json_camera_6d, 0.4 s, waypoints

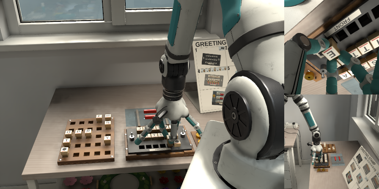R 92 137 897, 0 88 48, -7 -48 88, 23, tips 0 -20 146, 109 -36 133, 11 16 147, -11 16 146, -105 -34 135. Base. Camera 1350, -1 -88 -48
{"arm": {"position": [0.092, 0.137, 0.897], "rotation": [-0.997, 0.038, -0.064, -0.075, -0.476, 0.876], "gripper": 0.023, "thumb": [0.000, -0.020, 0.146], "index": [0.109, -0.036, 0.133], "middle": [0.011, 0.016, 0.147], "ring": [-0.011, 0.016, 0.146], "little": [-0.105, -0.034, 0.135]}, "base": [0.000, 0.000, 0.000]}

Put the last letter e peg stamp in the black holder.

{"arm": {"position": [0.092, 0.153, 0.906], "rotation": [-0.996, 0.047, -0.079, -0.092, -0.475, 0.875], "gripper": 0.020, "thumb": [0.000, -0.018, 0.145], "index": [0.110, -0.035, 0.132], "middle": [0.011, 0.014, 0.146], "ring": [-0.011, 0.014, 0.145], "little": [-0.106, -0.034, 0.135]}, "base": [0.000, 0.000, 0.000]}
